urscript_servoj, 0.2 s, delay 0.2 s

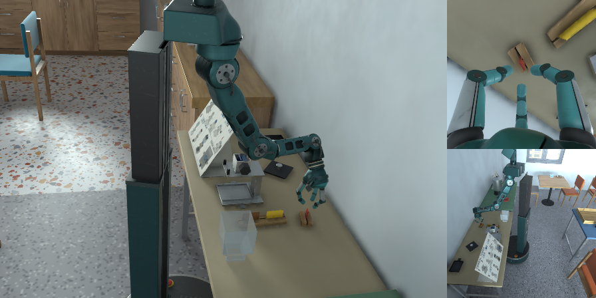R joints -32 24 63 -40 -86 -91, 483 174 102, -1 0 -100, -58 82 1, 37, tips 0 -27 152, 23 14 152, -23 13 152. Torso joints 784. Base. Camera 159 -1191 1114, -3 86 -51, 99 8 8
servoj([-0.5648, 0.4197, 1.1031, -0.6906, -1.5052, -1.5799])
rq_move(191)
set_thumb([0.000, -0.027, 0.152])
set_index([0.023, 0.014, 0.152])
set_middle([-0.023, 0.013, 0.152])
set_torso([0.784])
set_base([0.000, 0.000, 0.0000])

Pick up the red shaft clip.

servoj([-0.5667, 0.4274, 1.0854, -0.7024, -1.5013, -1.5619])
set_index([0.024, 0.014, 0.152])
set_middle([-0.023, 0.014, 0.152])
set_base([0.000, 0.000, -0.0001])
